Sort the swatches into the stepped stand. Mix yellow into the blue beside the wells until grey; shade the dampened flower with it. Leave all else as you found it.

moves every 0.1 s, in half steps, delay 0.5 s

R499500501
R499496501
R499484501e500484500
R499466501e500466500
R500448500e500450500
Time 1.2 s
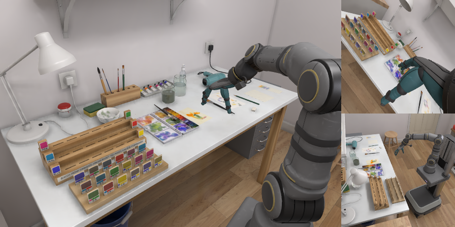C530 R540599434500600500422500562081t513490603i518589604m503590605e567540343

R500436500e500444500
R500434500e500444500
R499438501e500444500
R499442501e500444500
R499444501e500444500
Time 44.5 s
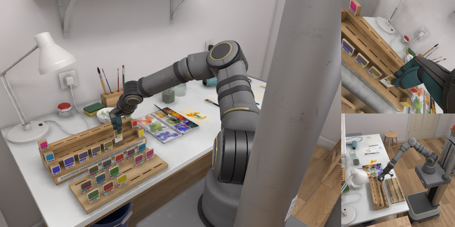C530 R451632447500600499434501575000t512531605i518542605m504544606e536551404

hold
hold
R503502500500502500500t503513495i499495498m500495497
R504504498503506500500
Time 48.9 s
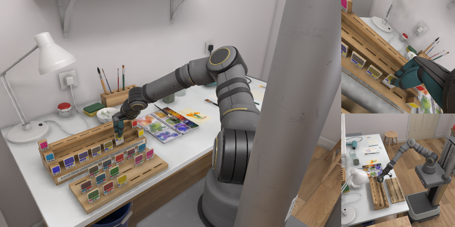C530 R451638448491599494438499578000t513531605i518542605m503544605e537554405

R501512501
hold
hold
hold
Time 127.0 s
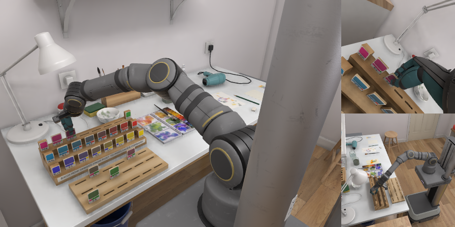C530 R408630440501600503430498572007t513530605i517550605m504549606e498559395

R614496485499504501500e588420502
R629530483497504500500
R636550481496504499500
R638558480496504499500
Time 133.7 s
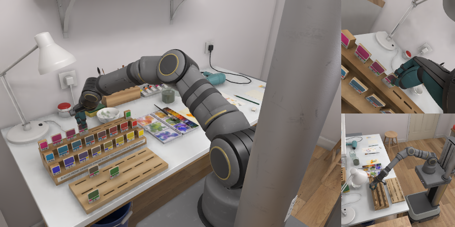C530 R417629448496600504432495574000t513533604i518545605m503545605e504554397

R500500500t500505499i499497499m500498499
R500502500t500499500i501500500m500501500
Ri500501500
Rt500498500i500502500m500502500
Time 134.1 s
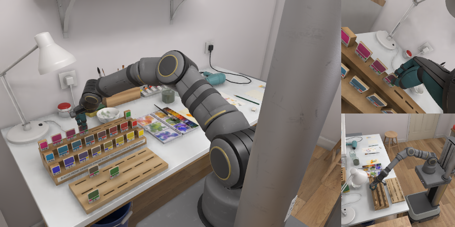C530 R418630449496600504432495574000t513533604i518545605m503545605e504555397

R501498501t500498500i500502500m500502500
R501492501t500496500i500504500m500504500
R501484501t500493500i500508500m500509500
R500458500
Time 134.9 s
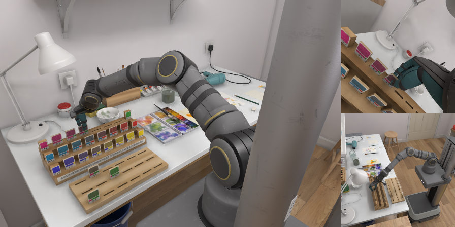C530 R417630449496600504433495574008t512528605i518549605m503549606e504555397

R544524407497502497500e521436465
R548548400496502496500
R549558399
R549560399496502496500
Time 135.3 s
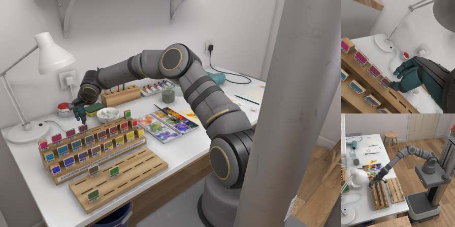C530 R418621446496600504432494574019t512523605i518555605m503556606e506550396

R548560400
R545556406494502497500e493480475
R540550415e497490486
R533540435496502499500
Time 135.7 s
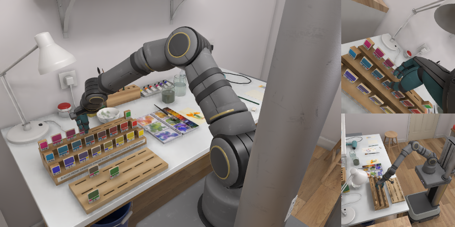C530 R425624432497600503433496574020t512523605i518555605m503556606e510539390

R523528454
hold
hold
R503502497
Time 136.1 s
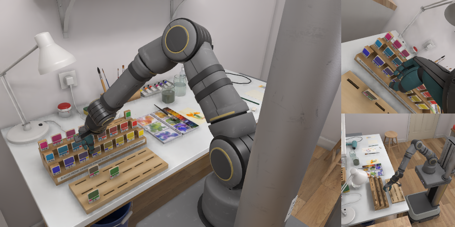C530 R433634415499600501433498575020t512523605i518555605m503556606e508533383

hold
hold
hold
hold
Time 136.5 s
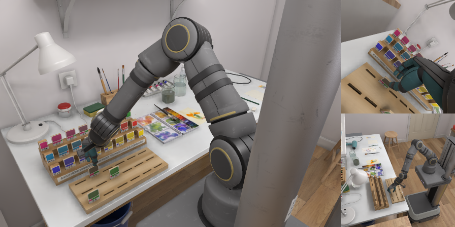C530 R436638408499600500434499575020t512523605i518555605m503556606e508533383

R500516503500502497500t500506500i500495500m501494500
R500532503
R499540501t500506500i500495500m500494500
R499534501t500505500i500495500m500494500
R500522500t500505500i500495500m500494500
Rt500505500i500495500m500494499
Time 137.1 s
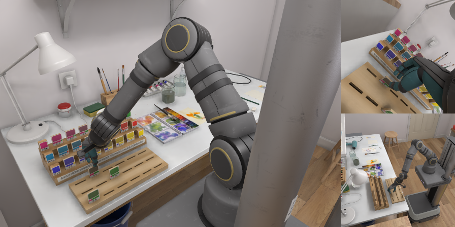C530 R437639408499600500434500575019t512523605i518555605m503556606e508533383

Rt500506500i500494500m500495499
Rt500503499i499498500m500498499
Rt501507497i499497498m500497498
R500498500t501512495i499495497m500496498
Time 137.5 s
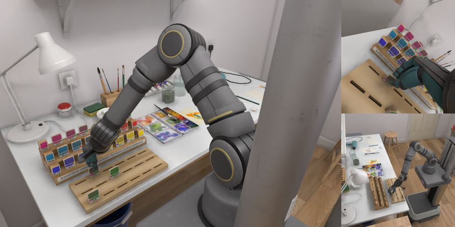C530 R436644408501600500435500576005t513531605i518549605m504548606e506537385

R501484501t502513495i500494497
R501466501
R500440503t501511496m501495497
R499418507
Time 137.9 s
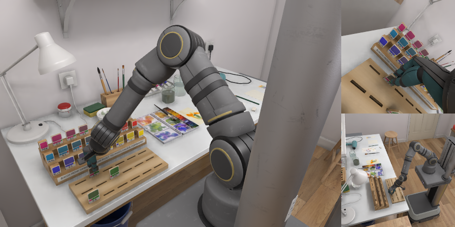C530 R436645408500600500435500576001t512532606i518545606m503545606e505538386

R493408531
R488408560
R483422590
R478436610
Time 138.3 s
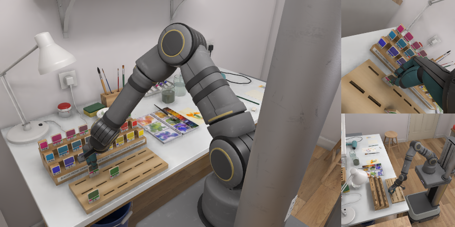C530 R437642408500600500435500576000t513533604i518546605m503545606e506536385

R475448619
R476454624e514548562
R476454624e510558563
R476456624
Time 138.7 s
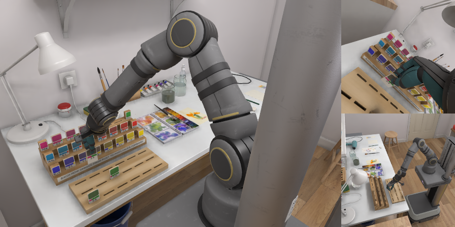C530 R435628414501600500435500576000t513533605i518546605m504545605e511529380

R476460624
R477474620
R484512594
R490550561
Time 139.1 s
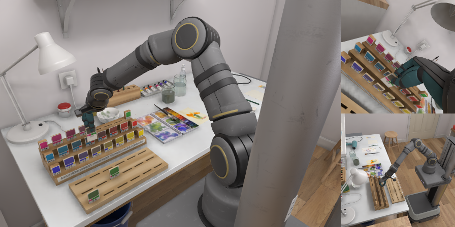C530 R431619432501600500435501576000t513533604i518546605m504545605e513533387

R496564531
R499554513
R500532503
hold
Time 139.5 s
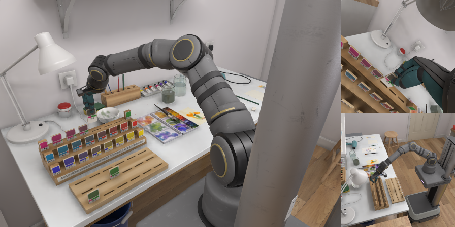C530 R427613452501600499435501576000t513533604i518546605m504545605e512545396

R500504500
hold
Rt501511496i499493497m500496499
hold
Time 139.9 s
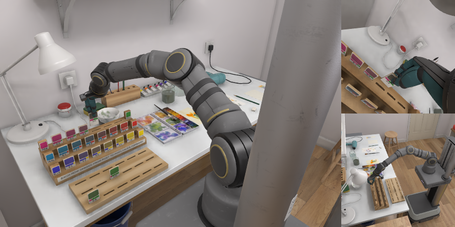C530 R426622458501600500435501576000t513533604i518546605m504545605e508554399

hold
R501500499
R503504497503498500500
R505508494504496498500
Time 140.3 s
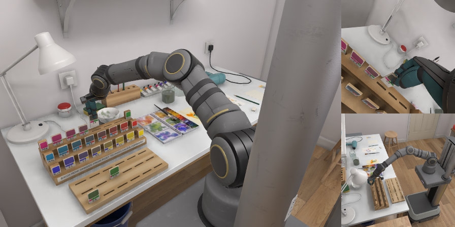C530 R426624458501600500435500576000t513533604i518546605m504545605e508555399

R507510493506494500500
R507510493506494500500
R505512494
R503514497
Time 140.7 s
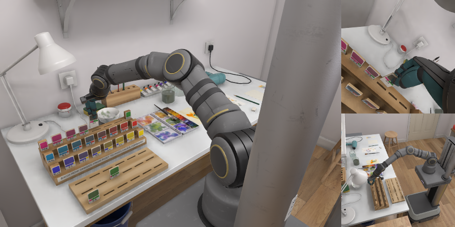C530 R426624458501600500435500576000t513533604i518545605m504546606e508555399

R501514499
R500514500
R500514500
R501516499
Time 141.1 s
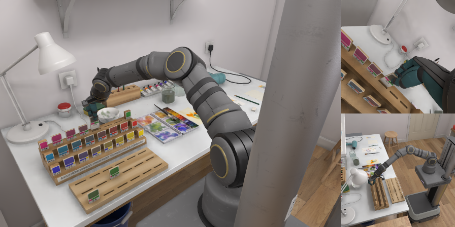C530 R427625457501600503432498574000t513533604i518545605m504546606e509553399

R500498500
R500492500
Rt502511496m500495497
hold
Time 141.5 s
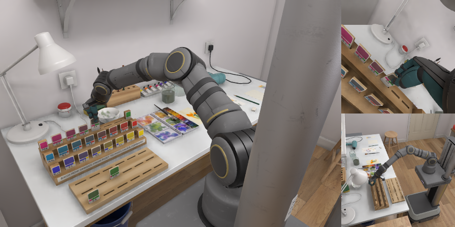C530 R427627457501600504432498573000t513533604i518545605m504545606e509553399

hold
hold
R497484503
R495472506
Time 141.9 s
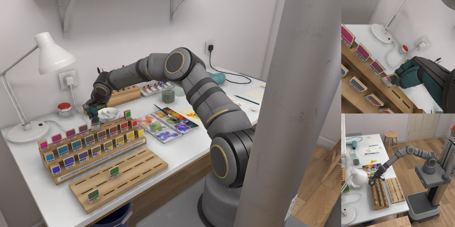C530 R427628457501600504432498573000t512533604i518545605m504546606e509554399

R495472506
R499484504500500497500
hold
hold
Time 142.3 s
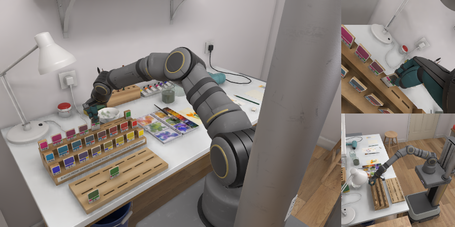C530 R427627457501600504432498573000t512533604i518545605m504545606e509553399

R500498500500500500500
hold
hold
R500502500501500499500
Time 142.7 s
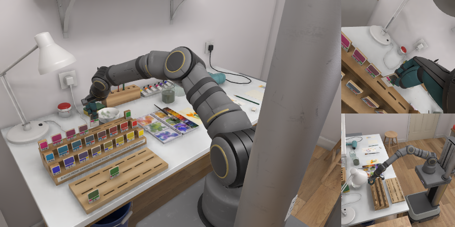C530 R426624458502600504432498573000t512533604i518545605m504545606e509553398

R501506499504500496500
R501510496505500494500
R503512494507502493500
R503512494508502491500
R503512494507502493500
R501514496
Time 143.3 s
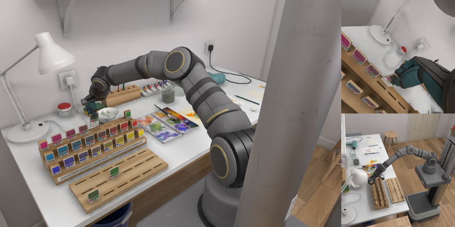C530 R426624458502600504432499573000t512533604i518545605m504545606e508553398

R501514499
R500514500
R500514500
R501514501
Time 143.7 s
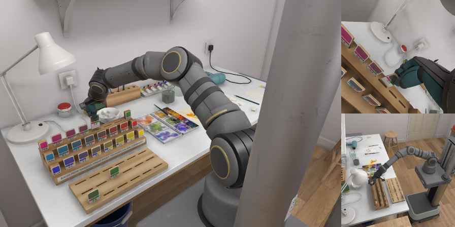C530 R427626457507599508433499574000t512533604i518545605m504545606e506553397

R501514501
R501510501
hold
hold
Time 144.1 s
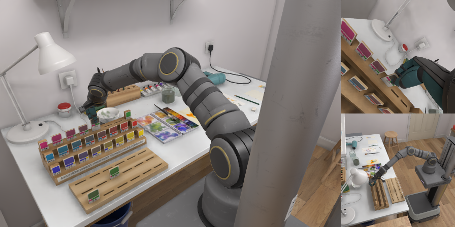C530 R427628456508599509433499574000t512533604i518545605m504545606e505553396

hold
Rt502509497i499495498m500496498
R500502500t501504499i500498499m500498499
Rt500499500i500501500m500501500
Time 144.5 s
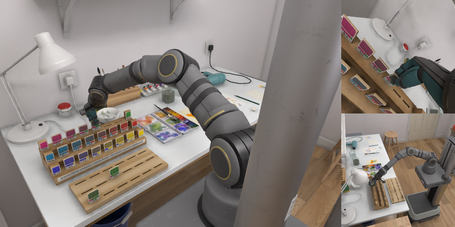C530 R427630457508599509433499574000t512533604i518545605m504545606e505554397

R500504500t500499500m500501500
Rt500498500i500502500m500502500
R503498500t500498500i500502500m500502500
R503492500t500496500i500504500m500505500
R501482501t500492500i500508500m500508500
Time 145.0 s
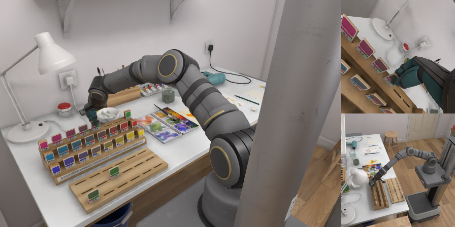C530 R427631457508599509433499574000t513533605i518546605m504546606e504554397

R500454500
R501428493
R510424463
R518442427497500503500e534422469
